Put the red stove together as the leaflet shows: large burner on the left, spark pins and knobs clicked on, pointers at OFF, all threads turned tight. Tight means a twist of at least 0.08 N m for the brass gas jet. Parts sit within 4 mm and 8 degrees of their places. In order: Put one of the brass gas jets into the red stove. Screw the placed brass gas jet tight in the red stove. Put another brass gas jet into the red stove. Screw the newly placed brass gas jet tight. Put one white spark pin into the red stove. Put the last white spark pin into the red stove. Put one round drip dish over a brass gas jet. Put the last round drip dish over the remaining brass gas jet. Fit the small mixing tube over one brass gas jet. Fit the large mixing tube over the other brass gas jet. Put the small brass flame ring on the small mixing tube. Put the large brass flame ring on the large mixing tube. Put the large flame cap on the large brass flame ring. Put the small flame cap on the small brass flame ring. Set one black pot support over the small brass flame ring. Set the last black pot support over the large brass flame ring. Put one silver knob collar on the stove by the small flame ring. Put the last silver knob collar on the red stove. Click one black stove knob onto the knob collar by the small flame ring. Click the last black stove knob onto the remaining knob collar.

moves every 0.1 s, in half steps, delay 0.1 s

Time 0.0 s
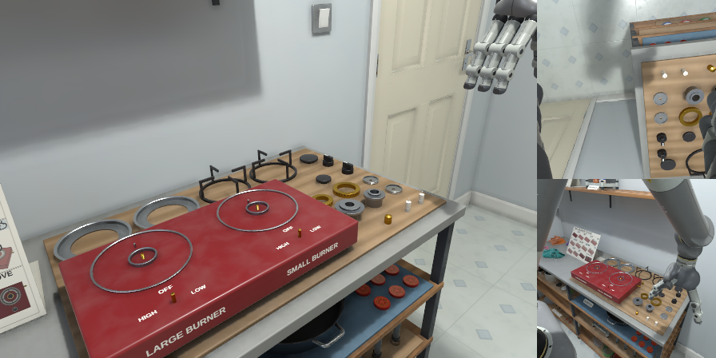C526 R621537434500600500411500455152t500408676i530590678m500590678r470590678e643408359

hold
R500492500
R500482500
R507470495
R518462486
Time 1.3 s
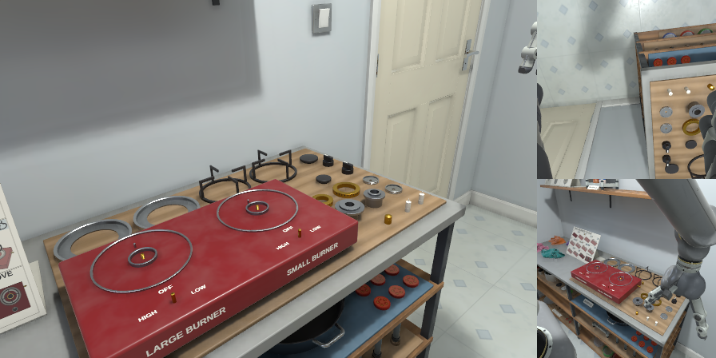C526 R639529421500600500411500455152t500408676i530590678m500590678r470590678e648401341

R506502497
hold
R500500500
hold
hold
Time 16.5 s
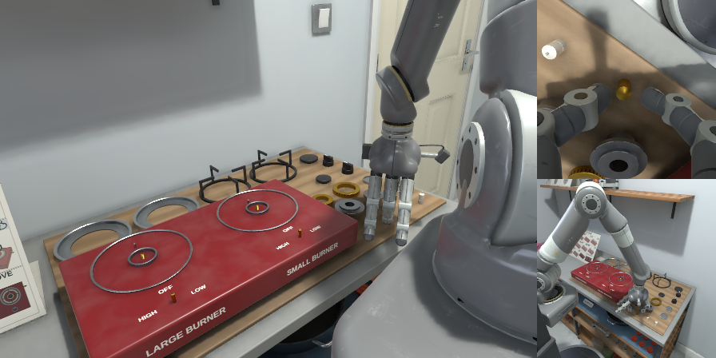C526 R561606422500600500464500407024t500475676i530619662m500522677r470621660e566453370

Rt500504499i500504496m500494499r500502498
Rt500499501i500506495m500501501r500502498
Rt500504499i500504496m500494498r500498502
Rt500502501i500506495m500499501r500501499
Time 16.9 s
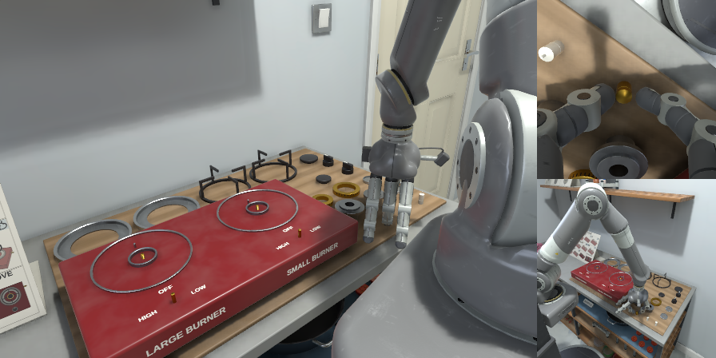C526 R561607422500600500464500407020t500476676i530622660m500520677r470624658e566454370

Rt500504500m500497501r500501499
Rt500504501m500498502
Rt500505500m500496500
Rt500500501m500495500
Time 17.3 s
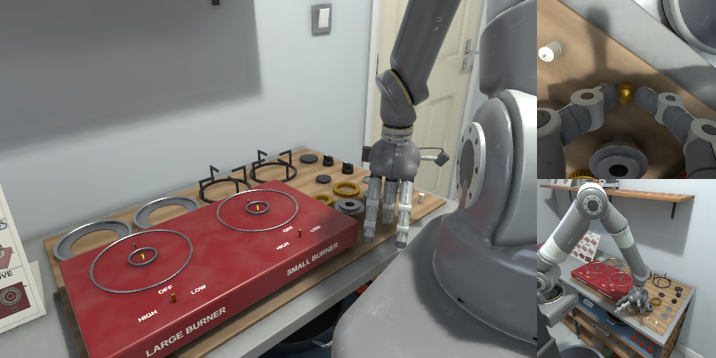C526 R561607422500600500464500407013t500480676i530625657m500517679r470624657e566454370

Rt500504498i500499501m500492497r500498502
Rt500509496i500495504m500484493r500495505
Rt500515493i500492507m500479489r500493506
Ri500492507m500480490r500492506
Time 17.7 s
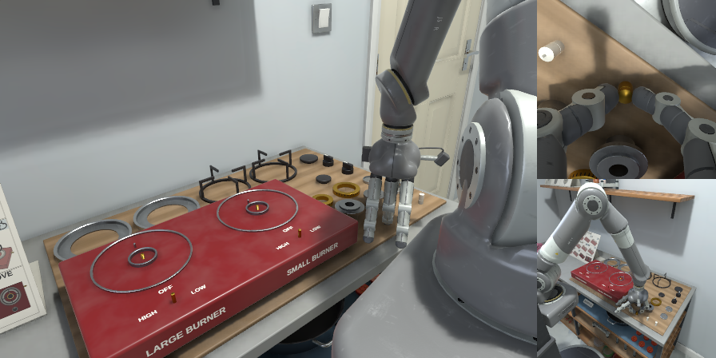C526 R561607422500600500464500407010t500481676i530621660m500515678r470621660e566454370

Rt500515494i500492506m500479491r500492506
Ri500492506r500492506
Ri500492505r500492505
R500498500i500492505r500492505
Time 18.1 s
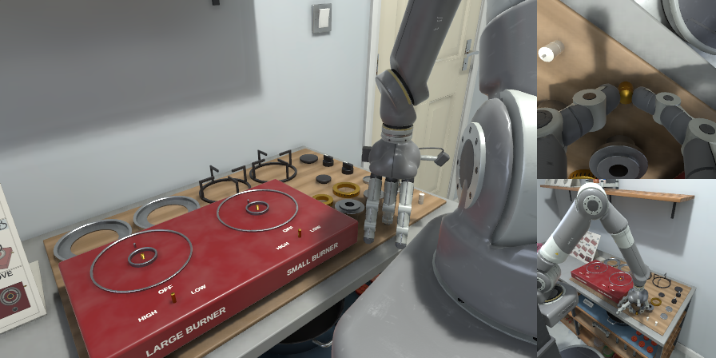C526 R561607422500600500464500407010t500482675i530612667m500515678r470611668e566454370

R500492500i500492505r500492505
R500482500i500492505m500478490r500492505
R500466500i500493504r500492505
R499450498
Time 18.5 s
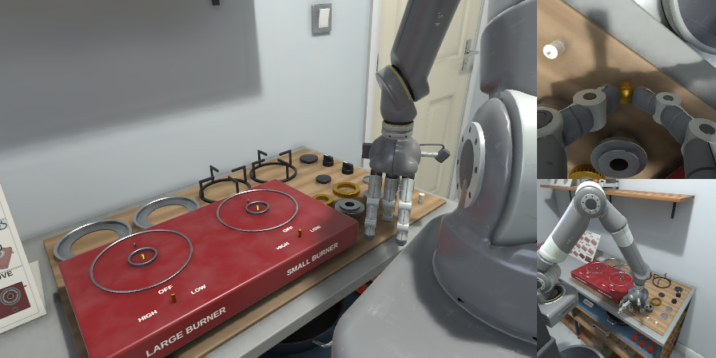C526 R561602422500600500464500407010t500482675i530602673m500515678r470602673e566451367

R487432498497496499500
R471422497497492499500i500497501r500498501
R444434496500482500500
R417452493500472500500
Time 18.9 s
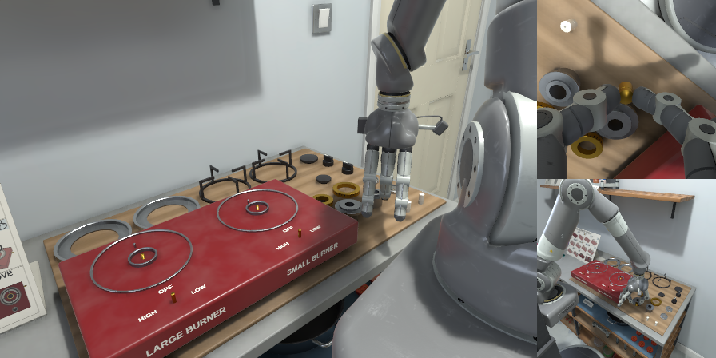C526 R554587421500600500471500404010t500482675i530598675m500515678r470598675e562444356

R400470492500464500500i500497501r500499500
R396484492498458501500
R395492490498452501500e488504511
R395496490500450500500r500497501e505512522
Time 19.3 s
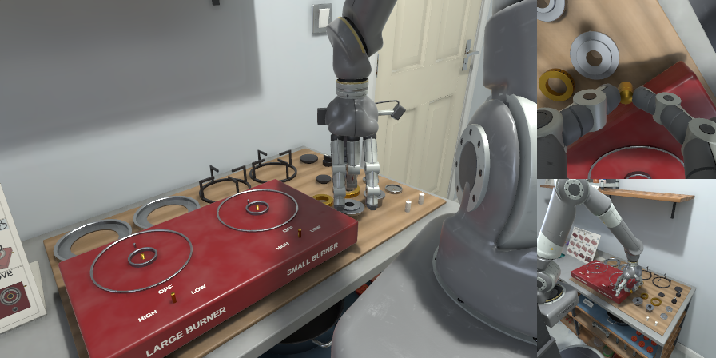C526 R531583419501600500503500400010t500482675i530595676m500515678r470597675e557443355

R396498492500452500500e513518532
R396500492499452503500e512524539
R398502491499454503500e506528545
R402502491501460502500e497528545
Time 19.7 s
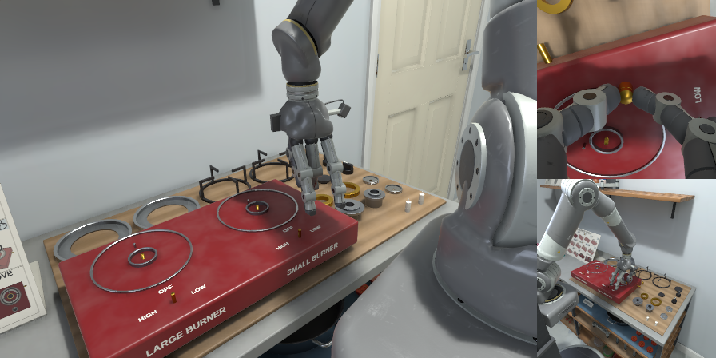C526 R508582418501600500539499408010t500482675i530595676m500515678r470595676e558448363

R414502492501468502500
R428502493500476500500
R445502495500484500500
R458502498501490502500
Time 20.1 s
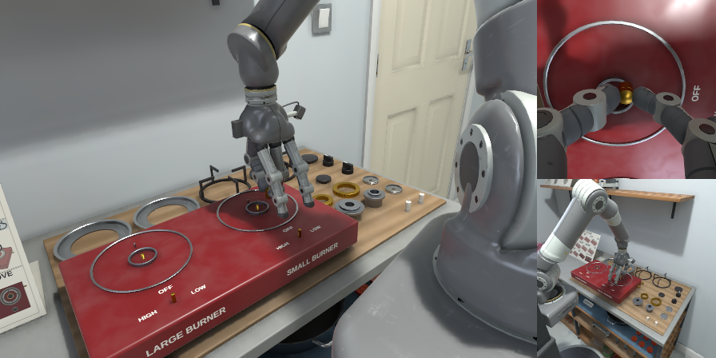C526 R492583416501600500557499418010t500482675i530595676m500515678r470595676e553452370

R474502498499494503500
R486502496
hold
R498500501
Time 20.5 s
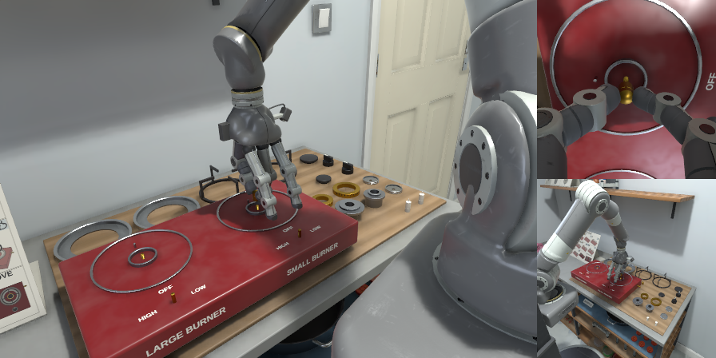C526 R488583416500600500559500419010t500482675i530595676m500515678r470595676e552454371

hold
hold
R502506499
R502512499499500498500
R502516499497500499500
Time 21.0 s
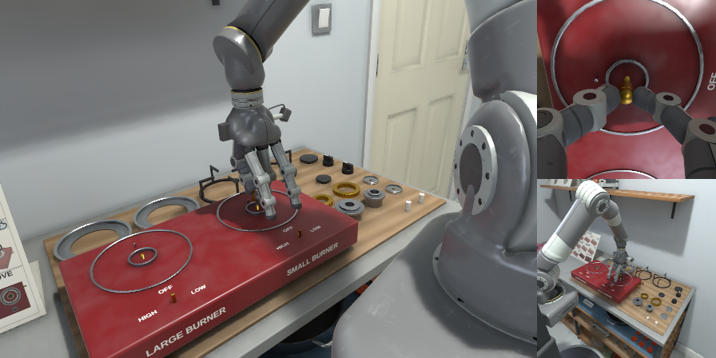C526 R488584416500600499559499419010t500482675i530595676m500515678r470595676e552454372

R502518499497500499500
R503514501
R498510501
R500508500
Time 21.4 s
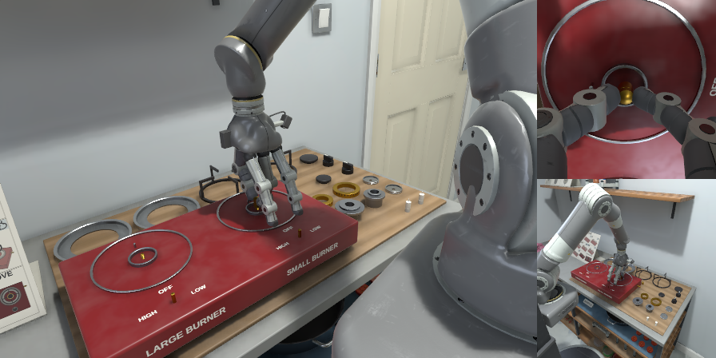C526 R488588416501600498559498419010t500482675i530595676m500515678r470595676e551456375

R500504500
R500502500
hold
hold
R500502500500524500500
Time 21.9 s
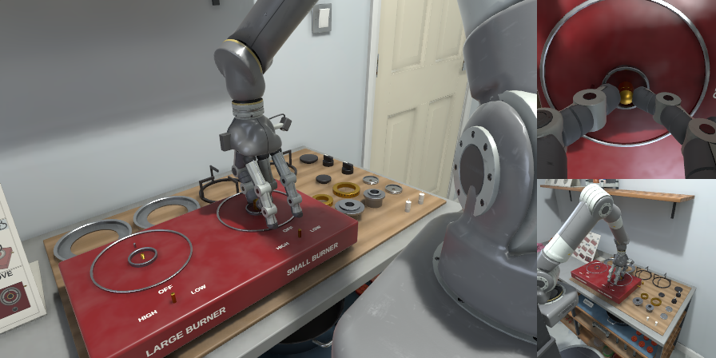C526 R488589416501600498559498419010t500482675i530595676m500515678r470595676e551456375

R500504500500550500500
R502504499500576500500
R502504499500598500500
R502506499500606500500
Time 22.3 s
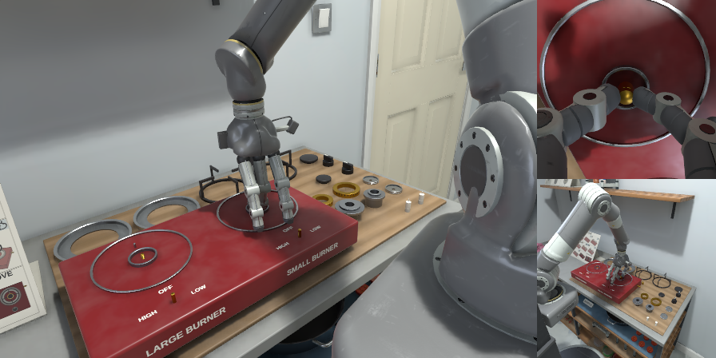C526 R488589416500600498518498402010t500482675i530595676m500515678r470595676e547454372

R502504499500608500500
R502504499500608500500
R502504499499608498500
R503504496499608498500
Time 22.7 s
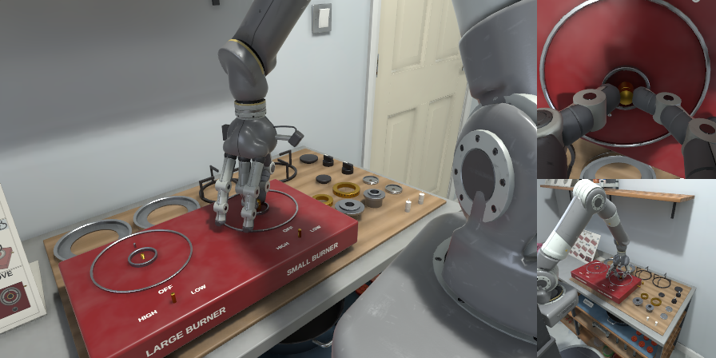C526 R488589416498600499440498420010t500482675i530595676m500515678r470595676e541452368

R503504496500608500500
R503504496500608500500
R503504496500608500500
R503504496500608500500
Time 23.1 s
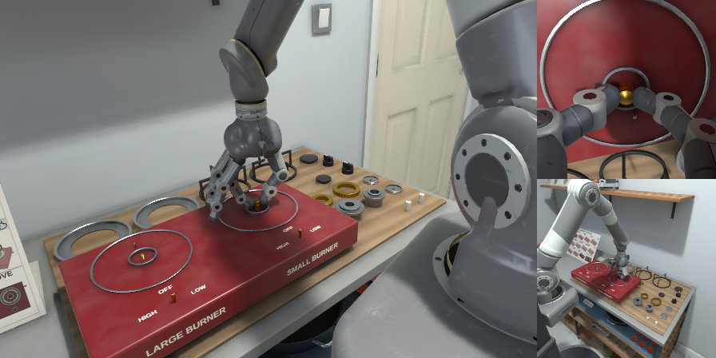C526 R488589416498600500400498490010t500482675i530595676m500515678r470595676e535449363

R503504496500608500500
R502504495499608498500
R500504496497608499500
R500504496500608500500
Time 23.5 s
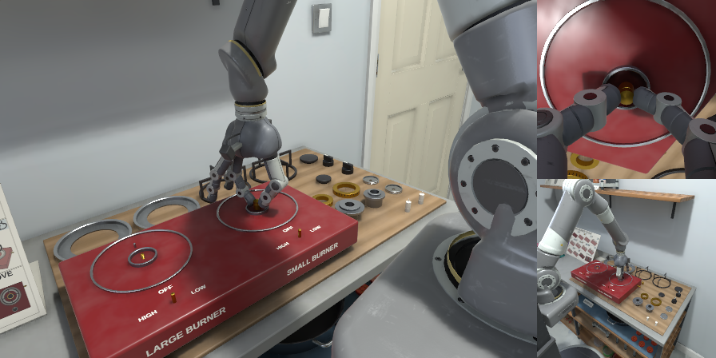C526 R488589416499600502426498567010t500482675i530595676m500515678r470594676e528448359

R500504496500608500500
R500504496500608500500e473502487
R500504496500608500500
R500504496500608500500
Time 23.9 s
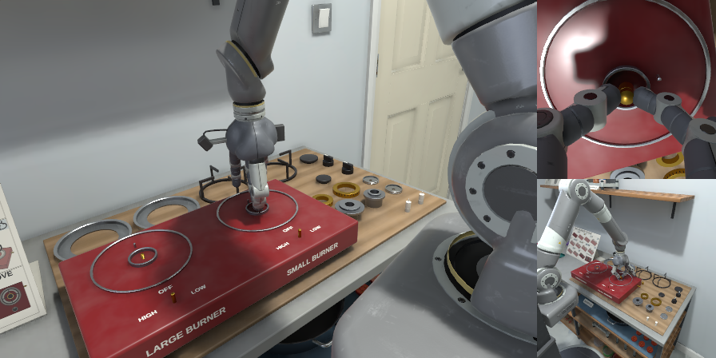C526 R488589416500600503500497600010t500482675i530595676m500515678r470594676e522448355

R498504496499608498500
R499504498497608499500
R499504498500608500500
R501504497500608500500
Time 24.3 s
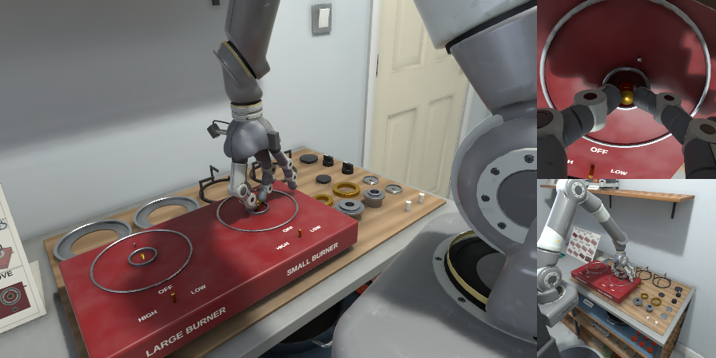C526 R488589416502600501573498568010t500482675i530595676m500515678r470594676e515449352

R499504498500608500500
R499504498500608500500
R501504497500606500500
R499504498500606500500e471512488
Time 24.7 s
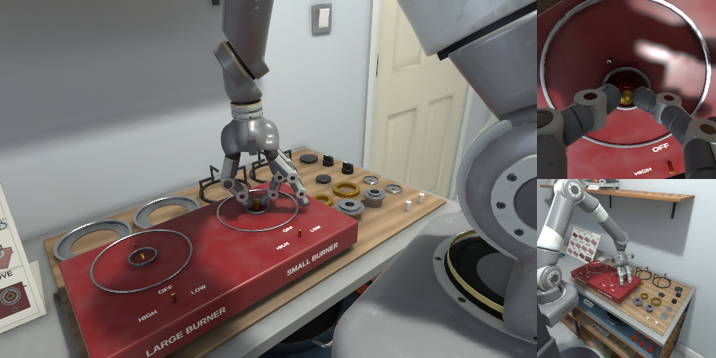C526 R488589416502600500600498492010t500482675i530595676m500515678r470594676e508451348

R499504498500608500500
R501504497500608500500
R501504497499606498500
R501504497499596498500
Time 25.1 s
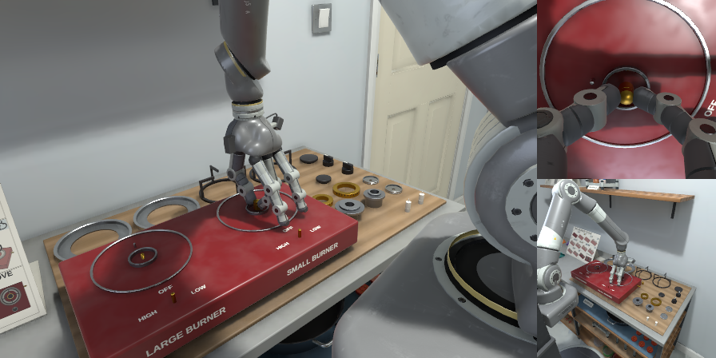C526 R488589416501600499562498421010t500482675i530595676m500515678r470594676e501454344

R501504497500584500500
R501504497500564500500e466518484
R501504497500546500500e460522481
R501504497500524500500
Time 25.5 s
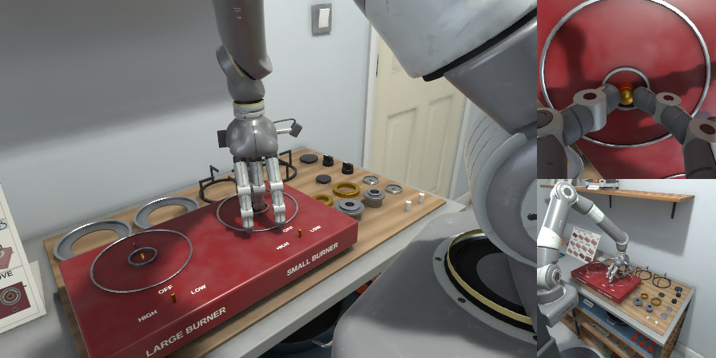C526 R488589416500600498509498400010t500482675i530595676m500515678r470594676e493458340

hold
hold
R501500497t500510496m500483493e490508494
R501498497t500503499m500494498e486510491
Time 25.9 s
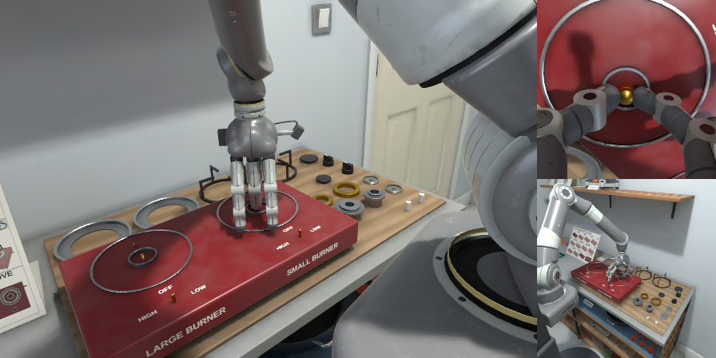C526 R488589416499600498502498400010t500482675i530595676m500515678r470594676e492459339

Rt500499500m500501500e488508490
R501498497500496500500t500498500m500502500
R502498499500478500500t500497500m500503500
R500500500500452500500t500497500m500504500
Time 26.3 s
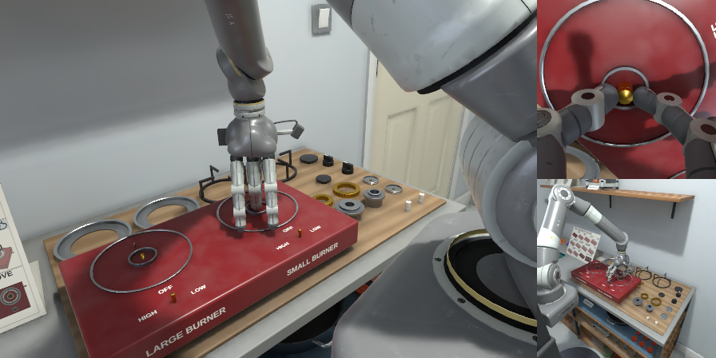C526 R488589415500600498506498400014t500479676i530595676m500517678r470594676e491459338

R500500500500424500500t500498499
R500500500500402500500
R500500500500394500500i500502499m500502500r500502499
R501500502500394500500t500499500i500515492r500515492
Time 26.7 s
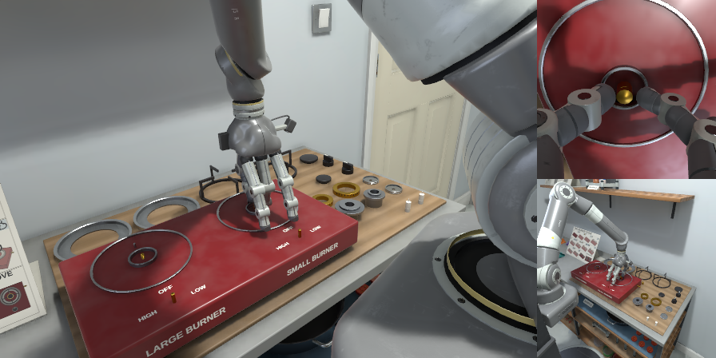C526 R488589415501600498564498423020t500477675i530595676m500520678r470595676e498455342

R500498500500392500500t500499501i500520489r500520489
R500498500500392500500i500520488m500501500r500522486
R500500500499394503500i500516489r500516489
R500500500499394503500i500510492r500511491
